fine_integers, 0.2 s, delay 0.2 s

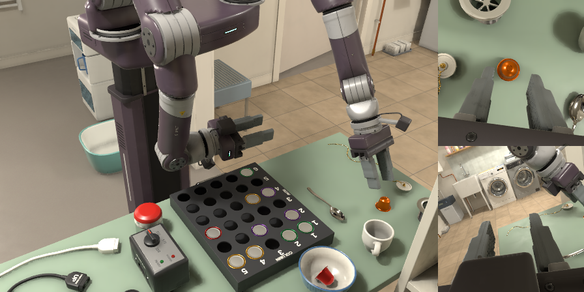R 350 -1 175, 29 96 4, 95 -28 -16, 44. L 579 172 71, 50 -2 -87, -7 -100 -2, 40. Base. Camera 933 -636 722, -62 53 -57, 65 76 0
34961,-123,17539,-14382,-8919,-13274,4389,57933,17181,7098,30306,-1149,8075,4026,0,0,0

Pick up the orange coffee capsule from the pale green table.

35018,-54,17550,-14377,-8924,-13281,4389,58419,17205,6337,30304,-1149,8073,4026,17,15,1
